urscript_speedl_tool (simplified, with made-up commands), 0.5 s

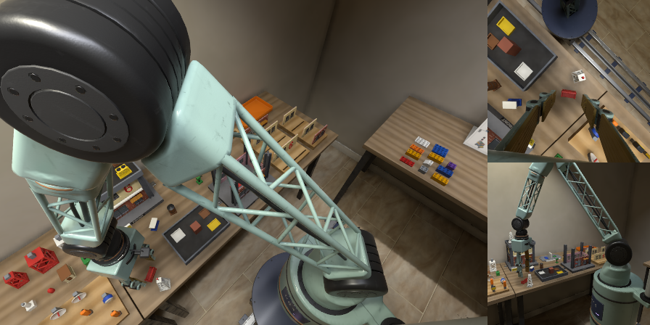R -330 864 190, 2 100 1, -16 1 -99, 70. Base. Camera 930, 1 80 60, 100 -1 0

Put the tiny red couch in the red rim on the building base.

speedl(in_tool([-0.001, 0.000, 0.018, 0.00, -0.01, 0.00]), a=5)
rq_move(153)
set_base([0.000, 0.000, 0.000])
